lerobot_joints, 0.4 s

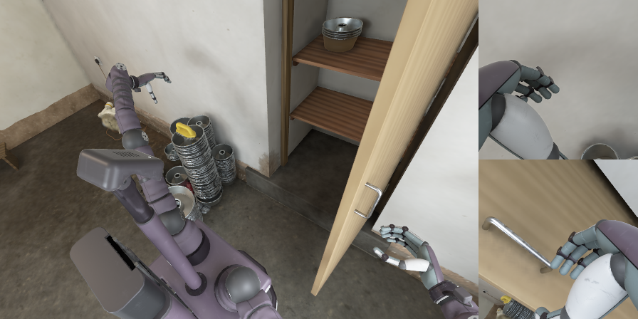R joints -68 -59 -57 83 0 83 23, 368 -469 999, -8 99 -13, 100 8 1, 54, tips 15 8 139, 21 77 141, 4 77 141, -13 77 136, -28 80 121. L joints 56 23 6 32 37 72 -53, 495 731 1003, 44 -5 -89, -90 -8 -44, 114, tips 15 24 137, 21 -109 141, 4 -109 140, -13 -110 136, -28 -111 118. Torso joints 244. Camera -75 -432 1710, 45 51 -73, 65 -75 -11
{"right_j1.pos": -67.7, "right_j2.pos": -59.4, "right_j3.pos": -56.5, "right_j4.pos": 82.7, "right_j5.pos": -0.3, "right_j6.pos": 83.1, "right_j7.pos": 23.0, "right_grip.pos": 47, "right_thumb_x.pos": 15.1, "right_thumb_y.pos": 7.8, "right_thumb_z.pos": 139.0, "right_index_x.pos": 21.3, "right_index_y.pos": 76.8, "right_index_z.pos": 141.1, "right_middle_x.pos": 3.9, "right_middle_y.pos": 76.7, "right_middle_z.pos": 141.0, "right_ring_x.pos": -12.8, "right_ring_y.pos": 77.3, "right_ring_z.pos": 135.9, "right_little_x.pos": -27.7, "right_little_y.pos": 79.8, "right_little_z.pos": 120.7, "left_j1.pos": 56.3, "left_j2.pos": 23.1, "left_j3.pos": 6.2, "left_j4.pos": 32.5, "left_j5.pos": 37.1, "left_j6.pos": 71.7, "left_j7.pos": -52.6, "left_grip.pos": 100, "left_thumb_x.pos": 15.1, "left_thumb_y.pos": 24.4, "left_thumb_z.pos": 137.4, "left_index_x.pos": 21.0, "left_index_y.pos": -109.3, "left_index_z.pos": 140.6, "left_middle_x.pos": 4.0, "left_middle_y.pos": -109.3, "left_middle_z.pos": 140.5, "left_ring_x.pos": -12.5, "left_ring_y.pos": -110.0, "left_ring_z.pos": 135.9, "left_little_x.pos": -28.1, "left_little_y.pos": -111.1, "left_little_z.pos": 118.1, "t1.pos": 244.3}

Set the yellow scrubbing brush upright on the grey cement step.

{"right_j1.pos": -67.7, "right_j2.pos": -59.4, "right_j3.pos": -56.5, "right_j4.pos": 82.9, "right_j5.pos": -0.3, "right_j6.pos": 83.0, "right_j7.pos": 23.0, "right_grip.pos": 47, "right_thumb_x.pos": 15.2, "right_thumb_y.pos": 7.7, "right_thumb_z.pos": 139.0, "right_index_x.pos": 21.3, "right_index_y.pos": 76.8, "right_index_z.pos": 141.1, "right_middle_x.pos": 3.9, "right_middle_y.pos": 77.3, "right_middle_z.pos": 141.3, "right_ring_x.pos": -12.9, "right_ring_y.pos": 77.4, "right_ring_z.pos": 135.9, "right_little_x.pos": -27.8, "right_little_y.pos": 79.8, "right_little_z.pos": 120.4, "left_j1.pos": 56.2, "left_j2.pos": 23.0, "left_j3.pos": 5.9, "left_j4.pos": 32.8, "left_j5.pos": 37.3, "left_j6.pos": 71.6, "left_j7.pos": -52.7, "left_grip.pos": 100, "left_thumb_x.pos": 15.0, "left_thumb_y.pos": 24.4, "left_thumb_z.pos": 137.4, "left_index_x.pos": 21.1, "left_index_y.pos": -109.3, "left_index_z.pos": 140.6, "left_middle_x.pos": 4.0, "left_middle_y.pos": -109.3, "left_middle_z.pos": 140.5, "left_ring_x.pos": -12.6, "left_ring_y.pos": -110.0, "left_ring_z.pos": 135.9, "left_little_x.pos": -28.0, "left_little_y.pos": -111.1, "left_little_z.pos": 118.1, "t1.pos": 199.8}
